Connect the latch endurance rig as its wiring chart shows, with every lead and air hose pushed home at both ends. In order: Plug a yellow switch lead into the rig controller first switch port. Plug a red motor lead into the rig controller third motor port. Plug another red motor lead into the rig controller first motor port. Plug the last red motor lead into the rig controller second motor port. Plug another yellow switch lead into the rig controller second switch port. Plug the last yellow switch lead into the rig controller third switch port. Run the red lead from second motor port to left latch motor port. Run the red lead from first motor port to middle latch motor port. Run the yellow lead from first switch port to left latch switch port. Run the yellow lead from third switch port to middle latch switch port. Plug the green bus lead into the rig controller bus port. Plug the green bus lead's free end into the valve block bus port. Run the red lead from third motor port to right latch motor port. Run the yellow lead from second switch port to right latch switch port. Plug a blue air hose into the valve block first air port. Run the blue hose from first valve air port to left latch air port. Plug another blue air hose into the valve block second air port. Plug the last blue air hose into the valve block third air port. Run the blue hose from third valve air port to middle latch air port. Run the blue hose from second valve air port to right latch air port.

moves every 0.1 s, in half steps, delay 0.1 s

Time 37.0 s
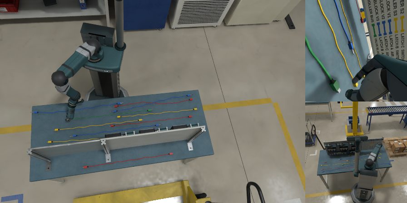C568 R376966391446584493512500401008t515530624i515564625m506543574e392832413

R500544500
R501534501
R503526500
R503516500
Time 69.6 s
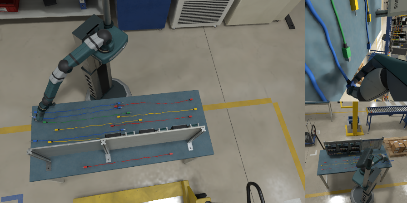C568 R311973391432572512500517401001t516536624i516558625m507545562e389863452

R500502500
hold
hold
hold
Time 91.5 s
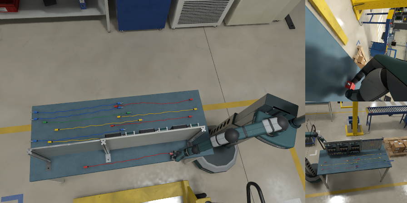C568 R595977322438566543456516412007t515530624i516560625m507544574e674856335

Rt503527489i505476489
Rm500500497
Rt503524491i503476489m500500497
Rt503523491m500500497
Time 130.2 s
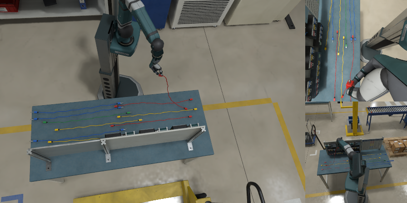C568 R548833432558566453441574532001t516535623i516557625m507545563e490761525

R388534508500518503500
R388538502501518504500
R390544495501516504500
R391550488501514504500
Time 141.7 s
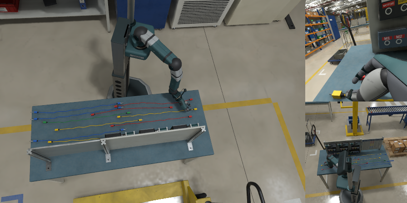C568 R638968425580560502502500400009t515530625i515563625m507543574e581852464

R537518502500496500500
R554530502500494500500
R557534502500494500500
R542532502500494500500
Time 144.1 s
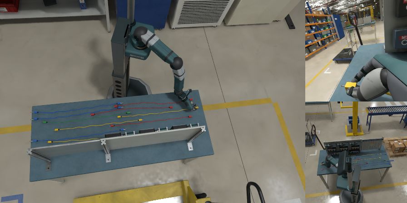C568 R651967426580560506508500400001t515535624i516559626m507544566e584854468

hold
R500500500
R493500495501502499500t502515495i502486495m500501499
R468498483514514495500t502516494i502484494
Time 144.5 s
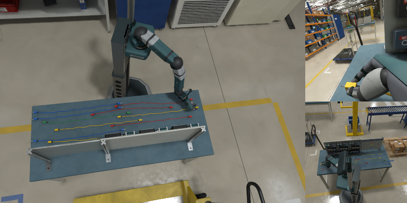C568 R652967426580560506508500400001t515535624i516559626m507544563e584854468

R442496469526526490500i503484494
R428494460533534486500
R423496457535536484500t502516494
R423496457532538484500t502518494i503482493
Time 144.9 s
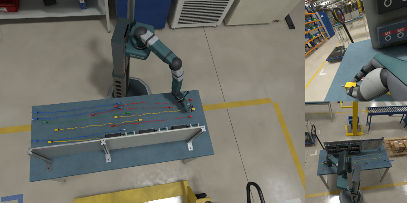C568 R642966420584554502492516402001t515536624i516559626m507545563e581850464

R422496460532538484500t502516495i502484494
R422494460530538483500
R423494457529538484500t503520492i503481492
R422496460529540484500t503523490i504477490
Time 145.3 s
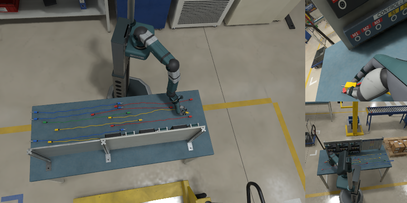C568 R626964411589544489470541414001t516536624i516559626m507545563e575846457

R424494459529540484500t503526488i505474488
R425494460528540483500t504529486i505471485
R425494460526542481500t504531484i504468482
R425494460526542481500t505533483i506467481
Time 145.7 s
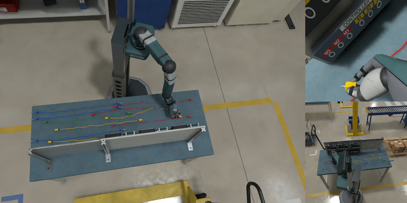C568 R610963402589537472454562436000t515537624i517559626m507545563e567842452

R427494462525542483500i507467482
R427494462525542483500
R425494460522542483500
R425492460522542483500
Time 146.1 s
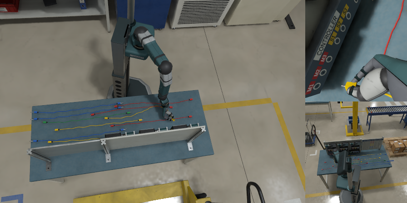C568 R594962394581532451448578465000t515537624i516559625m507545563e560837447

R430494459522542483500
R443500449519538485500
R457506439513530488500
R479510438507520493500
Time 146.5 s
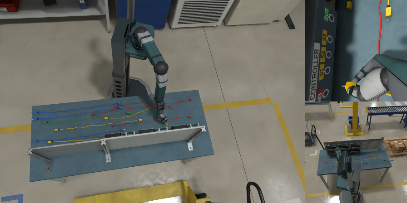C568 R580961384568531433452587493000t515537624i516559625m507545563e552835444

R494512449
R500508470
R499502490500500500500t505530486i506470485
Rt504523491i505477490m500501499
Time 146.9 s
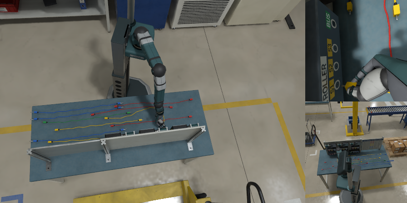C568 R577963374562532428454589500000t516537624i516559625m507545563e549839442

Rt503515495i503484494m500501498
R500500500500500500500t502515495m500500499
hold
R500500497m500500501
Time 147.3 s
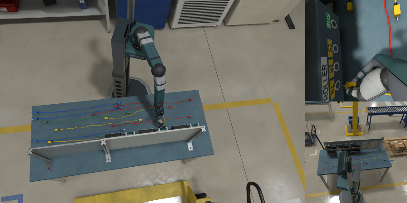C568 R577963373562532428454589500002t517535624i516559625m507546561e549839442

R500498489500494506500
R502498482500492508500
R502498479500494506500
R502500485
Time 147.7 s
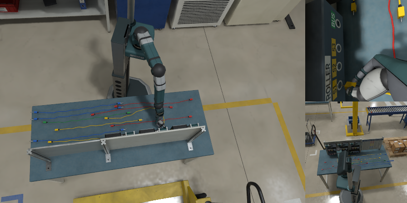C568 R577963371563534430452588498002t517535624i516559625m507545562e549839442

R502498490
Rt502519493i502482493
Rt503522491i504478491
Rt504526489i505475489
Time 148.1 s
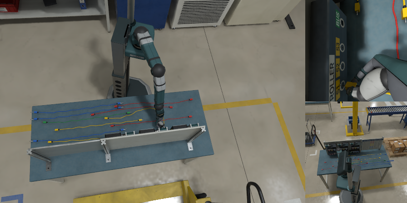C568 R578963370564534431451587498001t516536624i516559625m507545562e548840442

R502498493500500500500t504531486i506471485
R503496486506502500500t505533483i507468482
R505494479511504500500t505533483i507467482
R507494475508504500500
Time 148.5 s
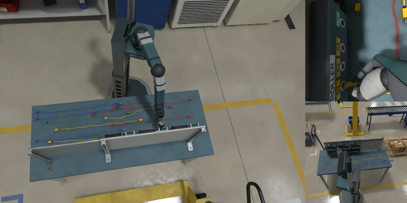C568 R578963369563536431451587500001t516536624i516558625m507545562e548840442

R505494473503502500500
R505496476
hold
hold
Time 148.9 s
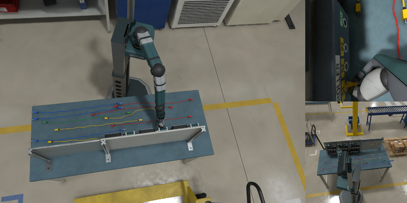C568 R578962367562539432450586505000t514538623i516559625m507546562e548840442

R503498492500500500500
R501500499t505524490i505474488
R500500500t502509497i502491497
Rt500499500i500501500
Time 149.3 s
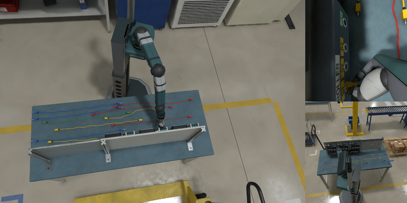C568 R578962367562540432450586505001t514537624i516559625m507546562e548839442

Rt499498500i499503500
Rt499496500i499505500
Rt500492500i499506500m500498504
Rt501493500i500504499m500497505
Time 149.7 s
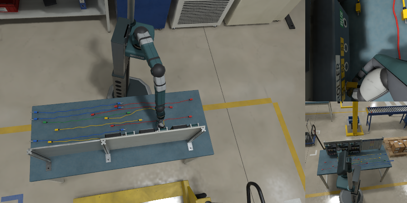C568 R578962367562540432450586505006t514533624i515564626m507545563e548839442

Ri500501500m500499505
Rt501499500m500500503
Rm500500502
Ri500499500m499500502
Rm499500502
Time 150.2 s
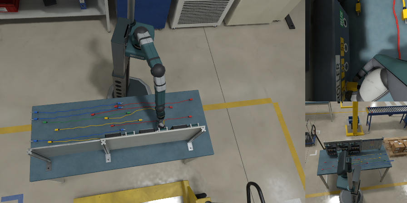C568 R578962367562540432450586505012t515528624i515566626m507543569e548839442

Rt500500501m500500502
R497498503m500500502
R484490521500502500500m500500502
R470478541t500502500i500498500m500501504
R468464560496494504500t500501500m500500502
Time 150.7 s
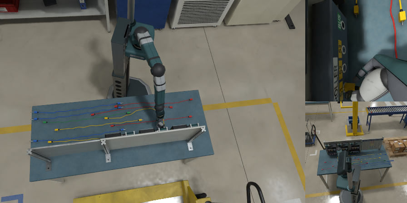C568 R576961370561540432450586505012t515528625i515566626m506543572e548838442

R476456566488484508500t500502499m500501502
R499458558484472512500t500501500m500500501
R525468545480464516500
R548482529478460517500
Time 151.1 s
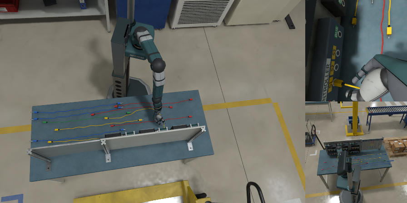C568 R573952382568538437444582490009t515530624i515565626m506543574e547826444

R560492521477458519500
R564500517475458517500
R564504517475460517500
R564510520474460519500
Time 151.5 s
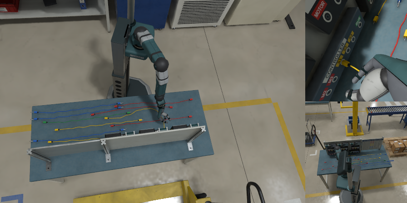C568 R585951387579539453442570459009t515530625i515565626m507543574e552826446

R563514524474460519500
R560518527474462519500
R560520529472462517500
R558522531471462519500
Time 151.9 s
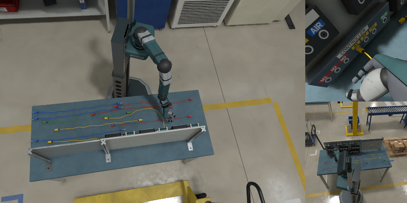C568 R598954392585544469449551431009t515530625i515565626m507543574e558832447

R558526531471464519500
R558528534471464519500
R558526534468464518500
R557526535468466518500
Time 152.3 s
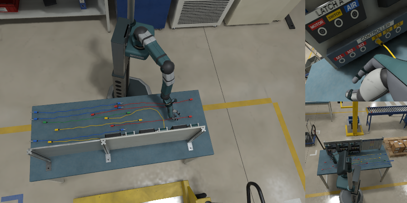C568 R611960399584551482464527411009t515530625i515565626m507543574e565841450

R557526535468468518500
R555526533468468518500
R550524530471472516500
R532514520483484508500
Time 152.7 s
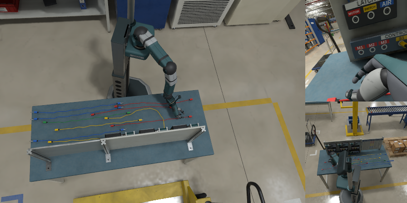C568 R622966407580559489485501401009t515530625i515565626m507543574e571850454

hold
hold
R500500500500500500500
hold
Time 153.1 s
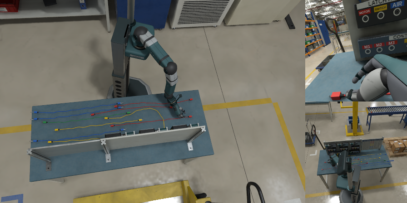C568 R625967408579560489489496401009t515530625i515565626m507543574e573853456

R504502502
R526512498500496500500
R548524496500494500500
R557534497500492500500
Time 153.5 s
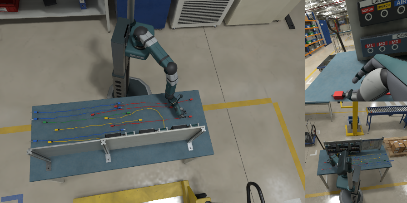C568 R628969408579560491491496400009t515530625i515565626m507543574e573854457

R552534498499492501500
R537534499
R518530499500498500500
R506518500
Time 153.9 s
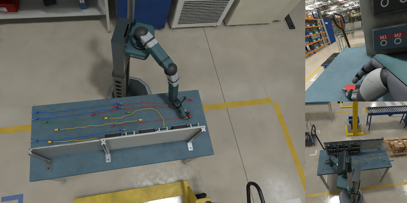C568 R638976408579560494496496400009t515530625i515565626m507543574e575864461

hold
Rt500499500
R499502499t500505500i501494500
hold
Rt499506500i500494500
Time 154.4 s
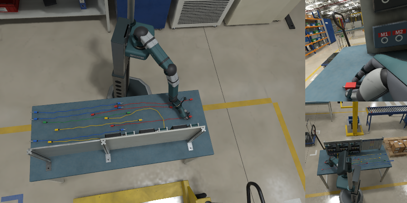C568 R638978408580560494496496400006t516532625i516562626m507543574e575867461

Rt499501500
Rt500511496i502489496m500500499
Rt501521492i504479491m500500497
Rt501522491i504479491
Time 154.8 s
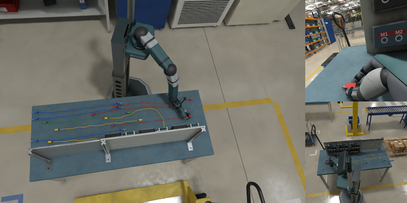C568 R638978408579560494496496400002t516534625i516558626m507543574e575867461

Rt500513495i502488495m500500497
R500496500t500512496i500488496m500500497
R500480500m500500497
R500460500m500500497
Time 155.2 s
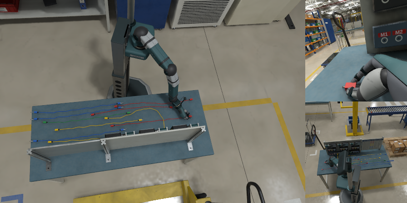C568 R638977408579560494496496400001t516535624i516558625m507543570e575867461

R500448500
R501448501m500500497
R503466500t501513496m500500497
Rm500500497
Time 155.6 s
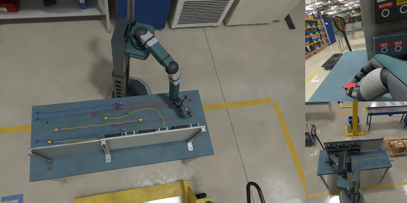C568 R638967407580560494496496400001t516534624i516558626m507544566e576857460

Rm500501497
hold
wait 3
R479492492514512492500
R458486481529524484500t502515495i503485494
